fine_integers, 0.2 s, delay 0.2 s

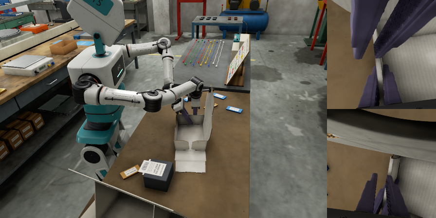R 547 94 893, -1 38 -92, 2 -92 -38, 19. L 519 84 824, 48 1 -87, 2 -100 0, 8. Base. Camera 539 -1127 1700, -13 83 -54, 99 12 -5
54670,9380,89321,-27469,-357,45,1891,51872,8430,82413,-30343,-356,-7837,826,0,0,0

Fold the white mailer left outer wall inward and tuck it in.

54618,9319,87102,-27550,-352,91,1975,51940,8484,82318,-30122,-242,-7598,1726,13,2,2
